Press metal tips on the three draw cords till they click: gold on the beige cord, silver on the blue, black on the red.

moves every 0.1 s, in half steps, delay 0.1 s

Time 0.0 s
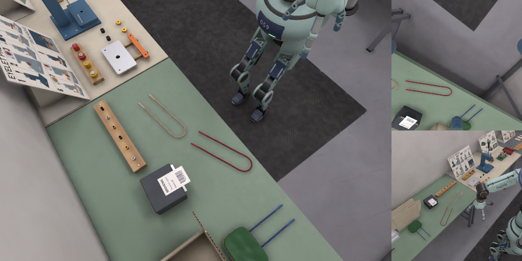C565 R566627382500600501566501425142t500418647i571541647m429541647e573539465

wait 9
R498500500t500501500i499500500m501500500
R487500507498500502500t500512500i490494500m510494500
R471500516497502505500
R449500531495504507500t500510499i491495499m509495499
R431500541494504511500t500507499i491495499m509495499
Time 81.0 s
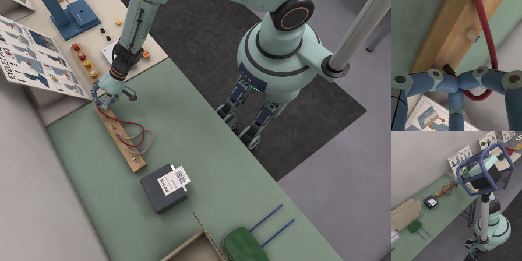C565 R395698364442569457446428458000t500494631i509504634m492504634e479583395

R500500500500500500500t500512490i478488479m523488478
hold
hold
hold
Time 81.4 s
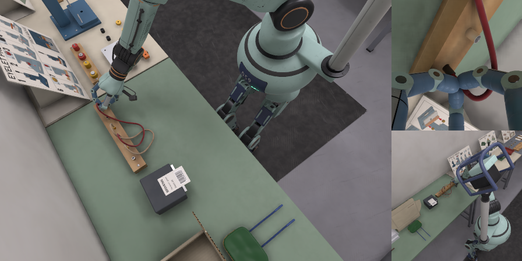C565 R395698364442569457445428458000t500495631i508504634m492504634e479583395

hold
R500502500t500512490i477488478m523487478
R502506502498500502500
R505512503497500505500
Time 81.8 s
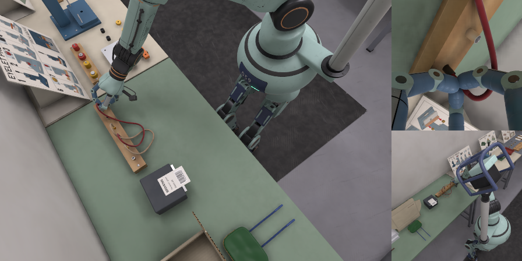C565 R395699364442569456446427458000t500495631i508504634m492504634e479583395

R505520503
R502522502t500512490m524487477
R502522502
R502520502
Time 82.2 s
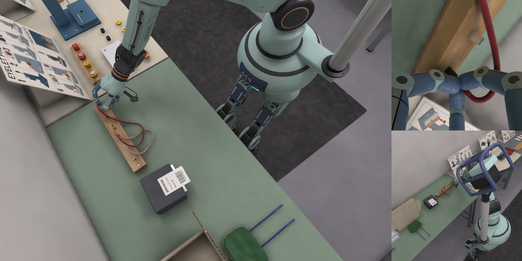C565 R395700364440566455448425459000t500496631i508505634m492505634e478584395

hold
hold
R500514500
R500516500
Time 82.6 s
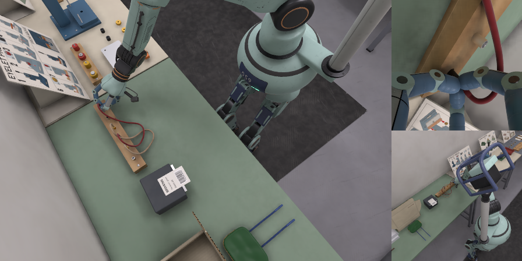C565 R395701364440567456447426459000t500496631i508505634m492505634e478585395

hold
hold
R500504500500500500500t500508493i484490486m517490486
R502506502t500502498i496497497m505497497
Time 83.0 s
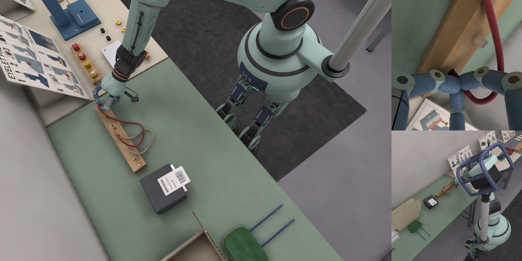C565 R395701364440567456447426459000t500496631i508506634m492505634e478585395

R502504502t500499500i501501500m499501500
R500502502t500496500i503502500m497502500
Rt500493500i505503499m495503499
Rt500488500i509505498m491505498
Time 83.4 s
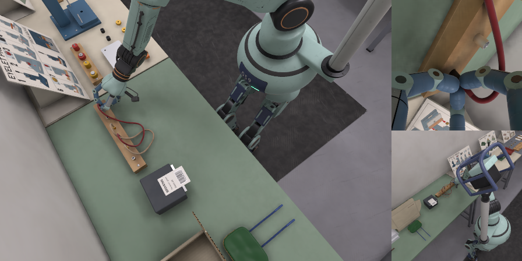C565 R396701365440567456447426459005t500493631i510507635m490506634e478585395

R500500498t500488502i506503499m494503499
Rt500489502i503501499
Rt500491503m499500500
Rm500499500
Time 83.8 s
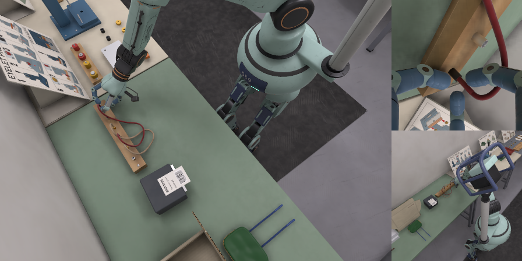C565 R396700365440567456447426459021t500483630i516510633m484510633e478584395

R500502500t500494504
R507496505
R514490509t500495504
R522482516t500499502
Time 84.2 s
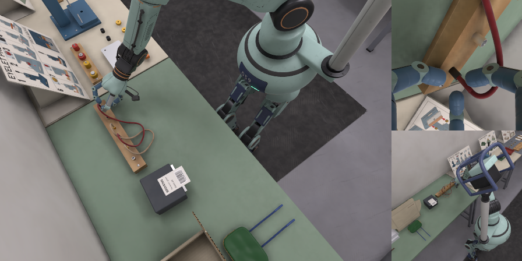C565 R396700365440567456447426459024t500478633i516510633m484509633e479583396

R528476519t500504499
R539476512503500495500t500505498
R549478498505500493500
R561484479506502489500t500502499
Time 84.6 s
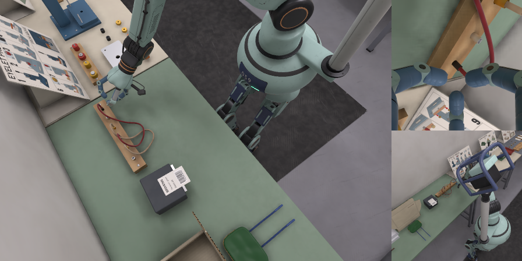C565 R403695368441568456446427458023t500480633i516510633m484509633e482577397

R572492462509504486500
R581496448513502483500
R586498441514502481500
R589498436514500479500
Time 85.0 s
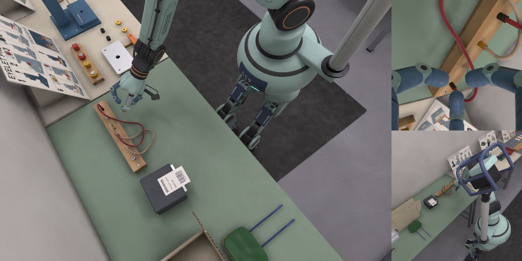C565 R421693359449578463438437454021t500482633i516510633m484509633e491568391

R587500437512500481500
R589500436513498483500
R589502438515498483500
R589500436517498482500
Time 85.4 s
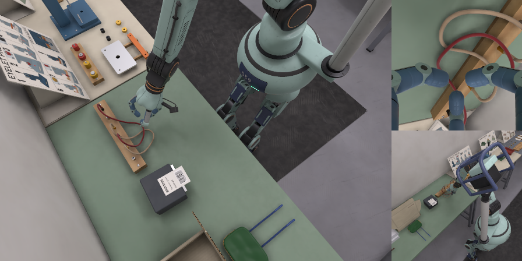C565 R438693348458586471431449449021t500482632i516510633m484509633e502562382

R591502436519496482500
R589502438515496483500
R593504436509496486500
R591504436509496486500
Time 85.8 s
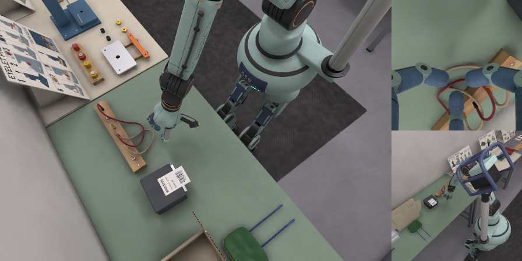C565 R460692333472594482426466441021t500482632i516510633m484509633e511559375

R589502438511496485500
R591502436513496483500
R589502438513496483500
R589502438511496483500
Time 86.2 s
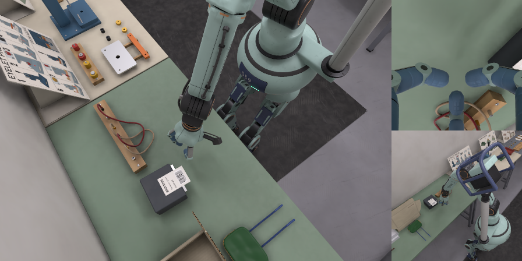C565 R480693319482598490425480437021t500482632i516510633m484509633e518559367

R587502439511496485500
R587502437511496485500
R585504437513496483500
R587508439513498483500
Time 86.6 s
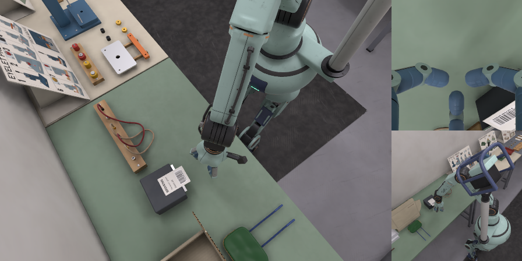C565 R497693308491600498425492434021t500482632i516510633m484509633e525562358

R585512439513498483500
R585514439513498483500
R587516439513500483500
R587518439512500481500
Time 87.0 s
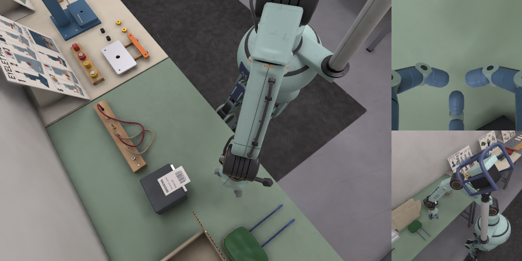C565 R517695295503600508426508433021t500482632i516510633m484509633e531570347

R583520440510500481500
R582520442511500483500
R578518445509500484500
R566516453507500484500
